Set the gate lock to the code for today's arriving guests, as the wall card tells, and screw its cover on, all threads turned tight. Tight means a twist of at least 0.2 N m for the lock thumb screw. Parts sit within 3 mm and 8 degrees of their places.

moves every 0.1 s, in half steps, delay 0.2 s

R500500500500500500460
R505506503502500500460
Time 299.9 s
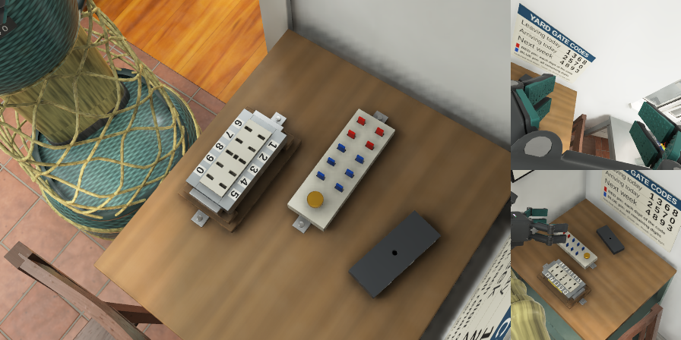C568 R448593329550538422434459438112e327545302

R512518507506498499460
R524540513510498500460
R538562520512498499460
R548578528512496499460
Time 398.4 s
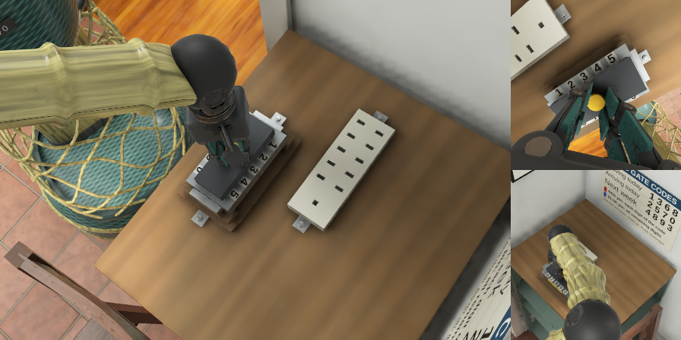C568 R470693333501600501400501503022e373575292

R498496499499546502500
hold
hold
R498496499500500500510
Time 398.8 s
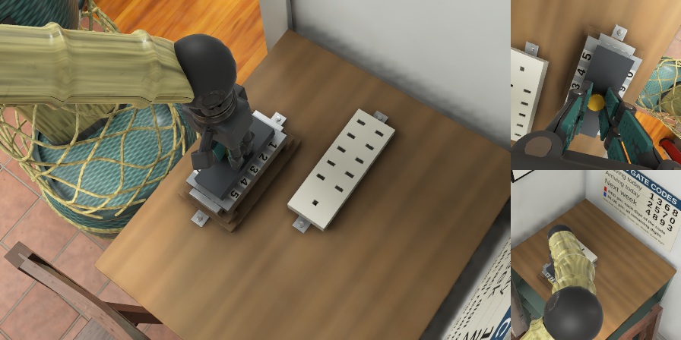C568 R470693333501600501415500552022e375567302

R498496499500500500509
hold
hold
R502500501498496500500
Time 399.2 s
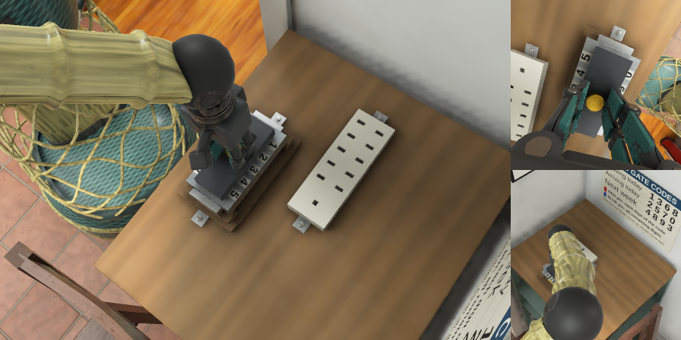C568 R469693333501600501415500552031e374567302

R502500501498484500500
R500500500500468500500
R498502500500438500500
R500502500500410500500
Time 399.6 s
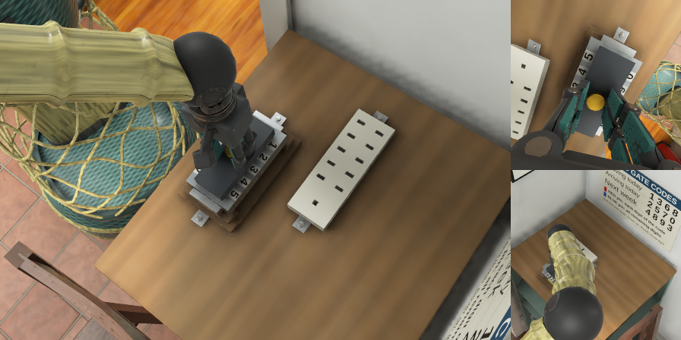C568 R469693333501600500410501545031e375567302

R500502500500396500500
R500500500500394500500
R499500502498394500500
R500500500498396500500
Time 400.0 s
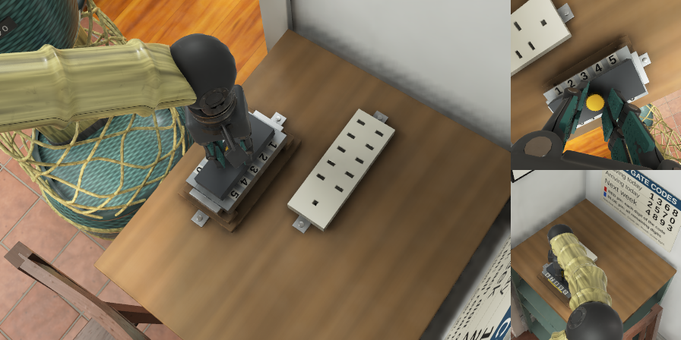C568 R469693333501600501403501477031e373576291

R500502502500394500500
R500502500500394500500
R500502500500394500500
R500500502500394500500
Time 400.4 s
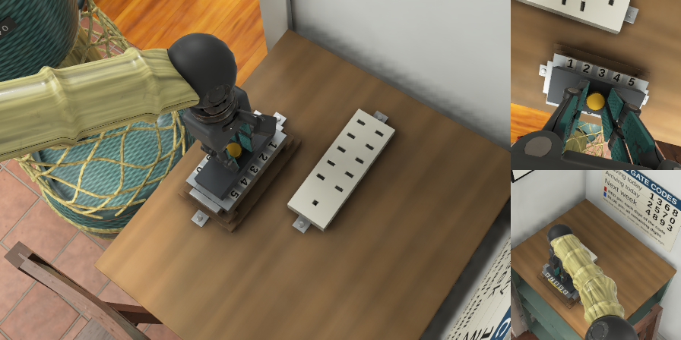C568 R469693333501600501449501414031e371587281

R500500502500394500500
R500500500500396500500
R500500500500396500500
R500502502500394500500
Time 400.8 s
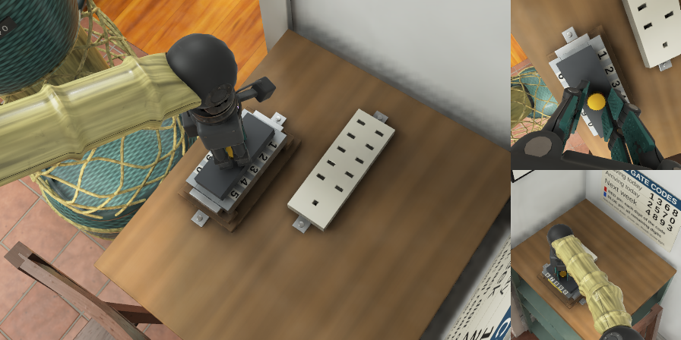C568 R469693333501600501527501404031e371598275

R500502502498396499500
R500500502500398498500
R498500500500400500500
R500500500500400500500
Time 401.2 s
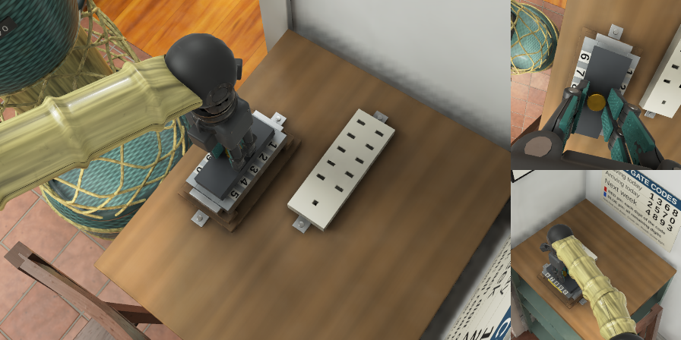C568 R469693333501600500588499452031e370606270

R500500500498398500500
R500500502498400500500
R500500502500400500500
R500500500500400500500
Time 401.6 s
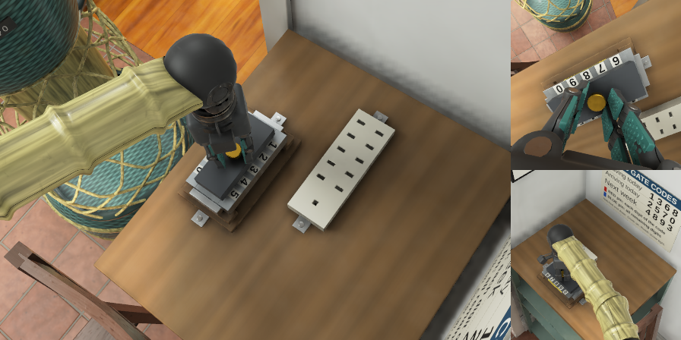C568 R469693333501600500596499527031e370613268

R500500500500400500500
R500500502500398500500
R500500500498398500500
R500502500498398500500
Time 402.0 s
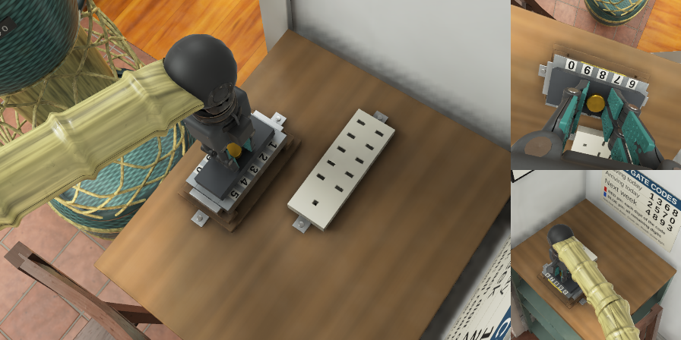C568 R469693333501600501550499586031e370618266

R500500502500416500500
R500500502500456500500
hold
hold
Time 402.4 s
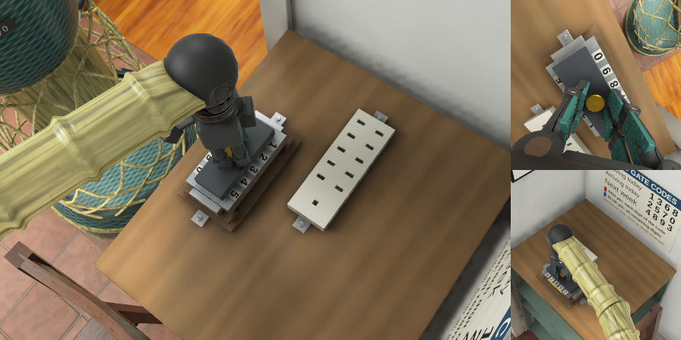C568 R469693333500600501486499599031e371623265

R500500500500500500481
hold
hold
hold
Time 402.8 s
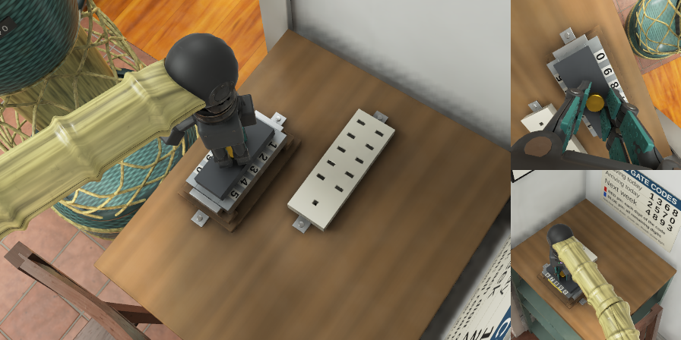C568 R470693332500600501484500599023e371623265

R499500502500516500500
R499500502500558500500e498494500
R498498500500592500500
R498498500500602500500
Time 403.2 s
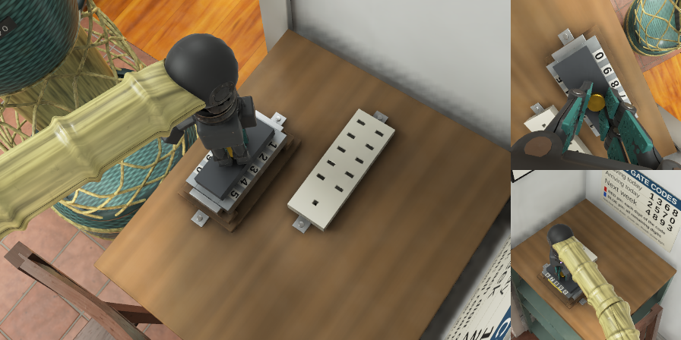C568 R470693333501600500495500600022e371623265

R498498500502604500500
R498498500502606500500
R498498500500606502500
R498498500500604502500
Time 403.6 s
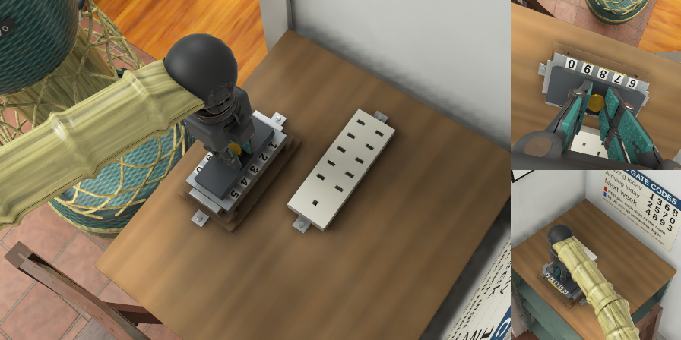C568 R470693333501600501566499575022e370618266

R498498500500604500500e500476508
R498498500500606500500
R498498500500604500500
R498498500500604500500
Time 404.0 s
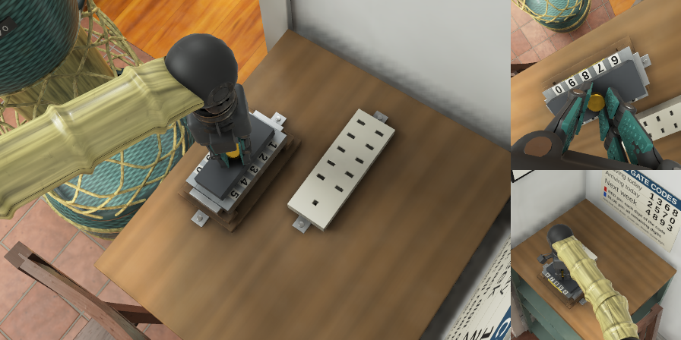C568 R470693333501600500600499506022e370612268

R498498500502606500500
R498498500502606500500
R498498500500604502500
R498498500500604502500
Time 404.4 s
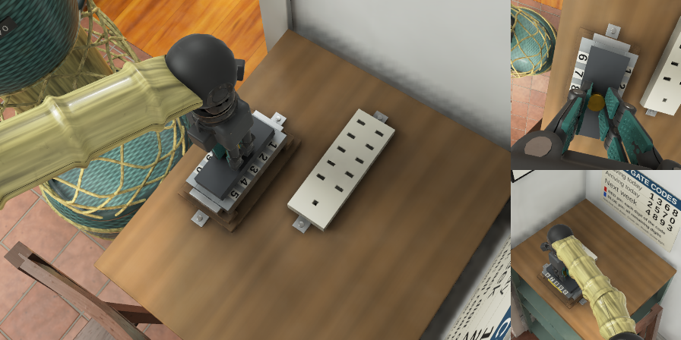C568 R470693333501600501574500433022e370605271

R498498500500606502500
R498498500500606502500
R498498500500604500500
R498496500502606500500
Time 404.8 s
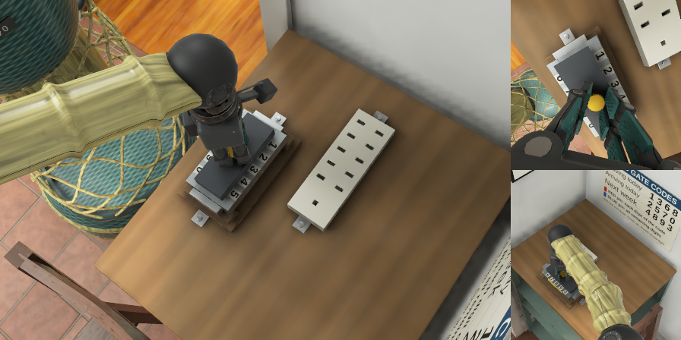C568 R470693333501600500504500400022e371597275

R498496500502608500500
R498496499500608502500
R498496500500610502500
R498496500500610500500
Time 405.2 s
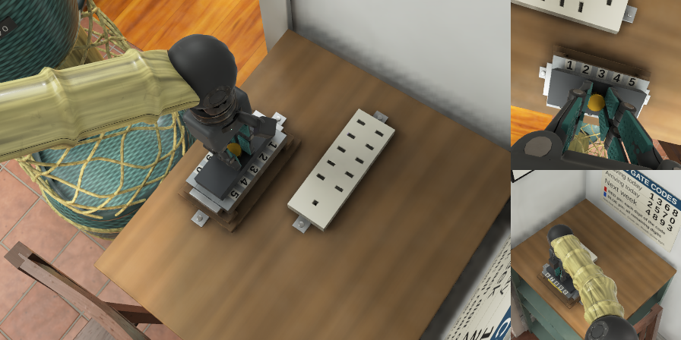C568 R470693333501600501431501428022e371587281

R498496499500608500500
R498496499500608502500
R498496499500610502500
R498494499499588502500
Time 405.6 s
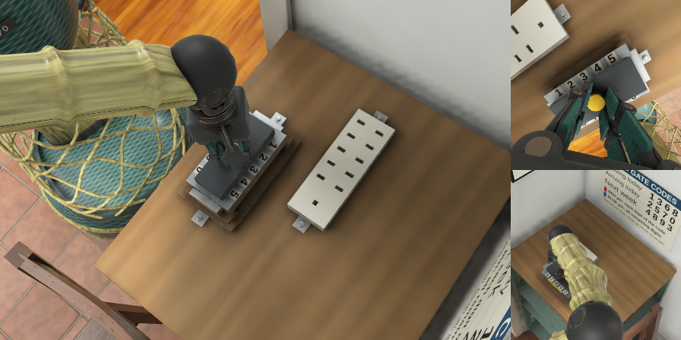C568 R470693333501600501400501503022e373577291

R498494499499544502500
hold
R498494499500502500500
hold
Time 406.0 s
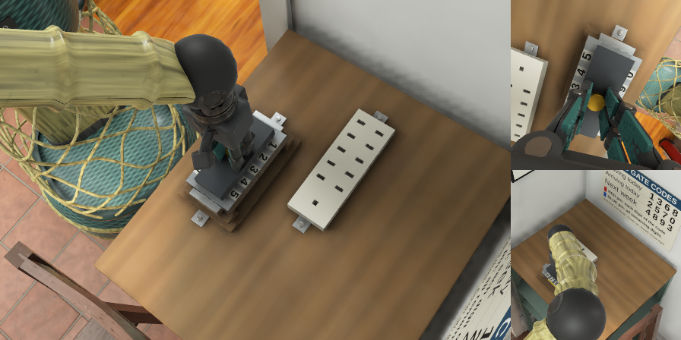C568 R470694333501600501414500551022e375568300

hold
R498494499500500500510
R498494499500500500509
hold
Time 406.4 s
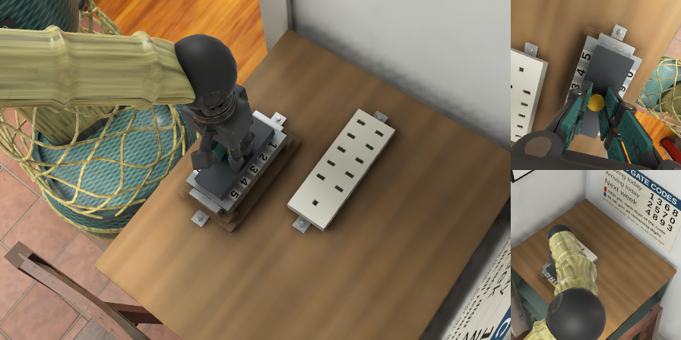C568 R470694333501600501415500552022e375568301

hold
R502502501498492500500
R502502501498476500500
R500502500500452500500
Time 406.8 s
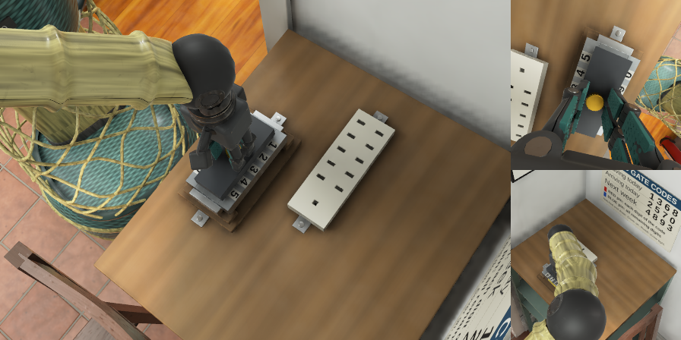C568 R469693333501600501414500551031e374568300

R498502499500422500500
R500500500500402500500
R500500502500396500500
R500502502500394500500
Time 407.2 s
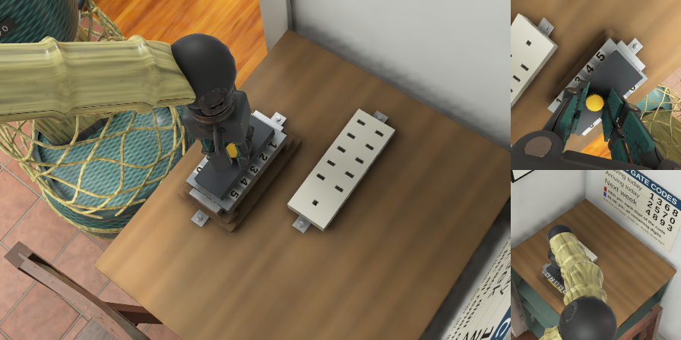C568 R469693333501600501400501508031e373573295

R500502500500394500500
R500500500500394500500
R500500500498394500500
R500500502498394499500
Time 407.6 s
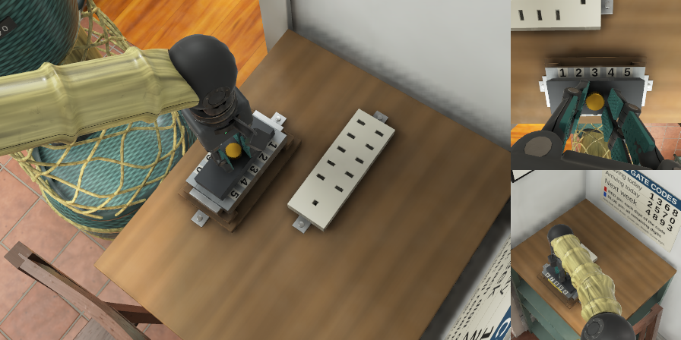C568 R469693333501600501426501433031e372585283

R500500502500396500500
R498502500500396500500
R500502500500394500500
R500500502500394500500
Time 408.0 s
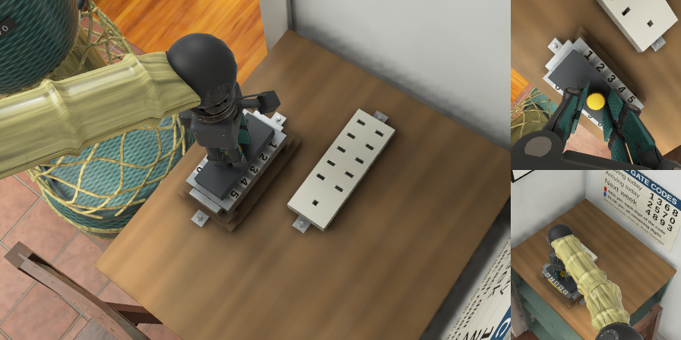C568 R469693333501600501497501400031e371595276

R500500502500394500500
R500500502500396500500
R500500502500398500500
R500502500498398500500
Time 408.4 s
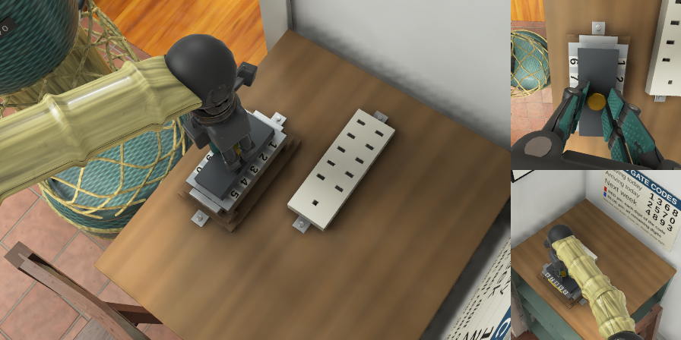C568 R469693333501600501570500429031e370604271

R500500500500400500500
R500500500500400500500
R500500500500400498500
R499502502500398500500
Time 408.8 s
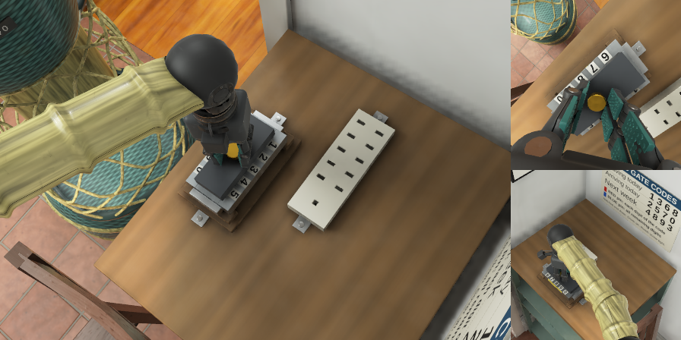C568 R469693333501600501600500498031e370611268

R500500502500398500500
R500500500498400500500
R500500500498400499500
R500500502500400500500
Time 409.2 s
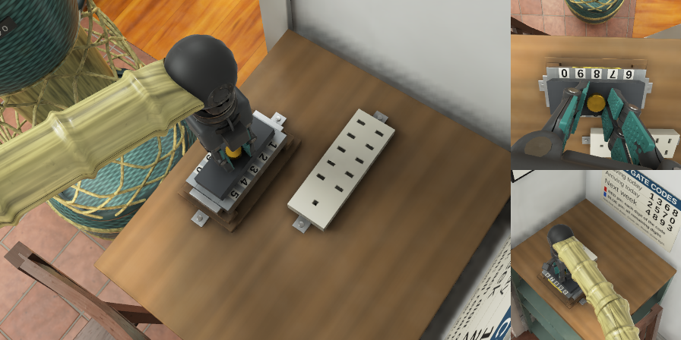C568 R469693333501600501573499569031e370617266

R500500502500400500500
R500500502500402500500
R500500500500434500500e501520496
R500500500500474500500
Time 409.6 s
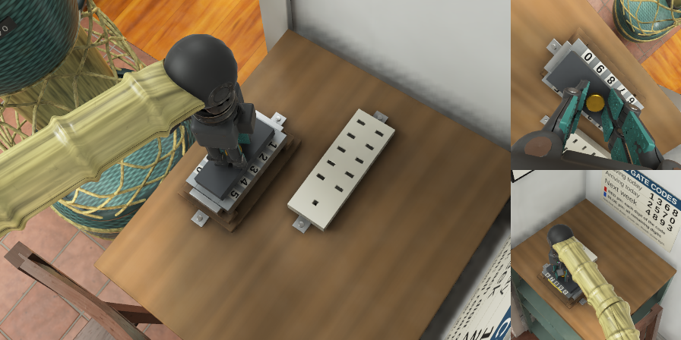C568 R469693333501600501505499600031e370622265

hold
R500500502500500500481
hold
R500500500
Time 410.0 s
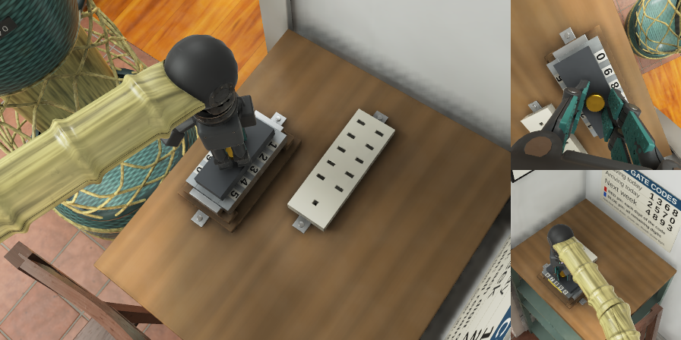C568 R469693333501600501484499599031e371625264

hold
R499500502500504500500
R499500502500536500500
R499500502500578500500
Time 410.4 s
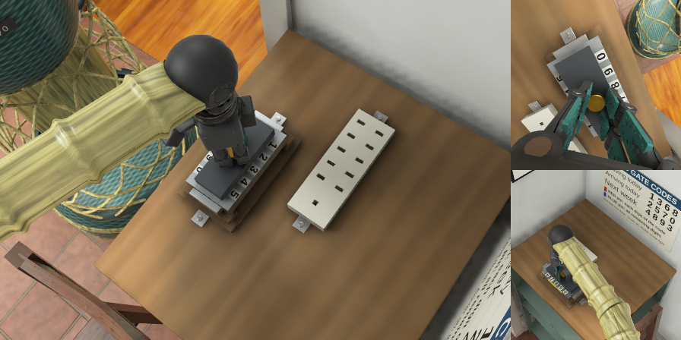C568 R470693332501600501484499599022e371625264

R499500502500600500500
R498500500500604502500
R498498500500606502500e499482504
R498498500500606500500
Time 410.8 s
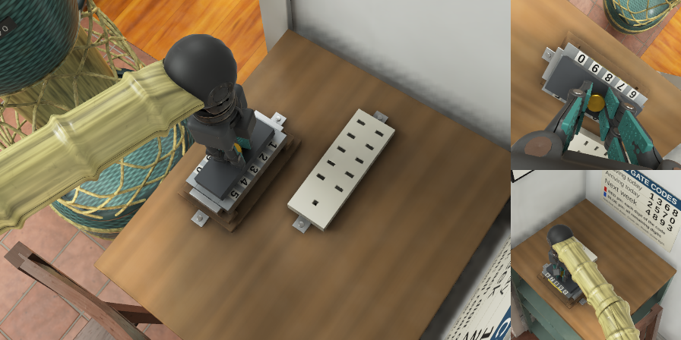C568 R470693333501600501541499591022e370621265

R498498500500606500500
R498498500500606500500
R498498500500604500500
R498498500502606500500
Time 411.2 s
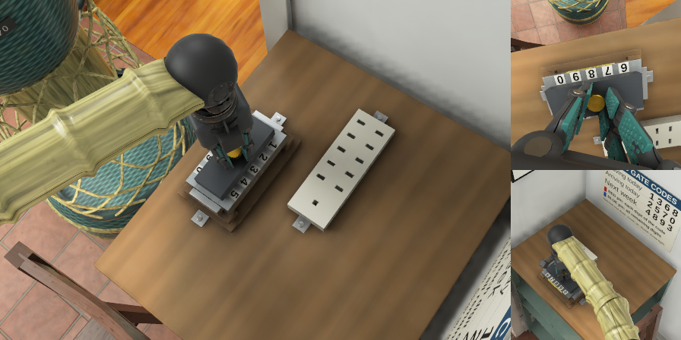C568 R470693333501600500594499535022e371616267

R498498499502606500500
R498498499500606502500
R498498499500606502500
R498498500500606502500
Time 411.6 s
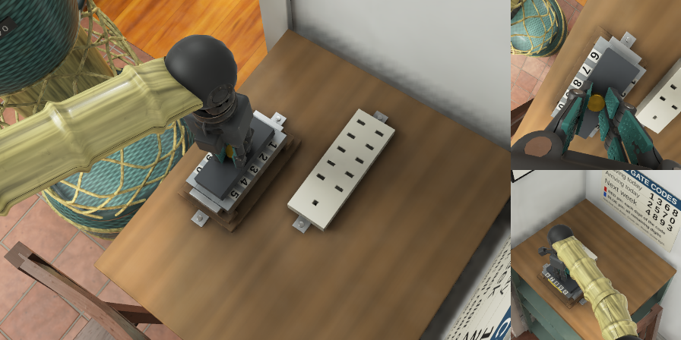C568 R470693333501600501591499458022e370609269

R496498501500606502500
R496498501500604502500
R496498501499582502500
R496496501499558502500
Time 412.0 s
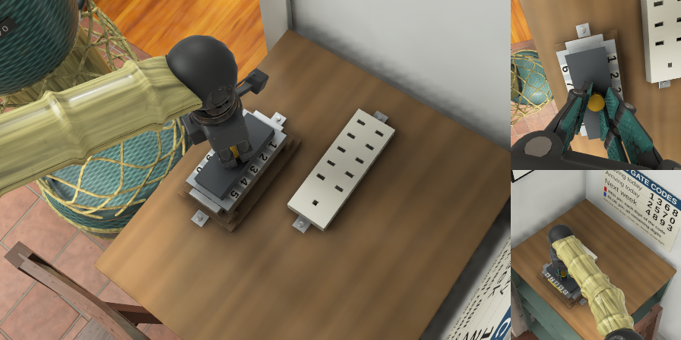C568 R470693333501600501533501406022e371601273

R496496501500566500500
R496496501500588500500
R498496500500604502500
R498496500500610502500
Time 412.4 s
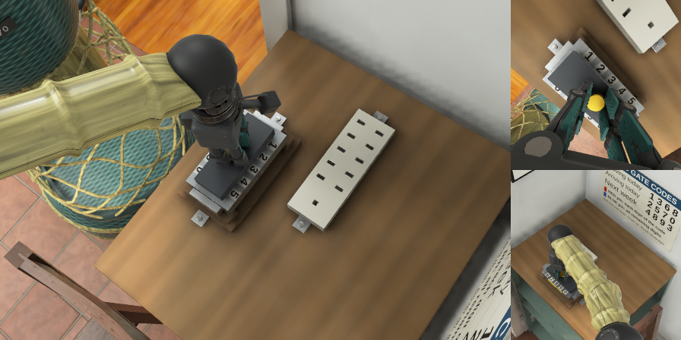C568 R470693333501600501479501402022e371594277

R498496500500610502500
R498496500500610500500
R498494500500612500500
R498496499500612500500
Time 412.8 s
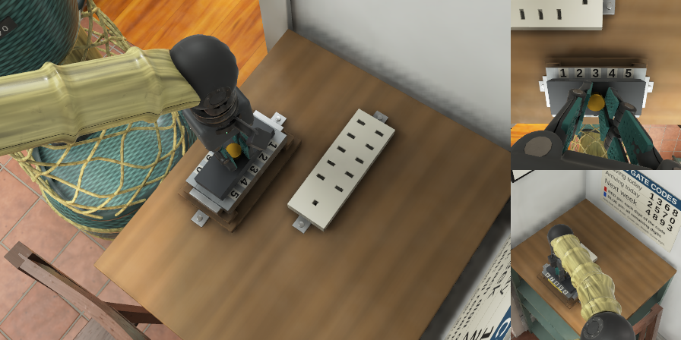C568 R470694333501600501414501448022e372585284

R498496499500612502500
R498496499500610502500
R498498499499578502500
R498498499498534500500
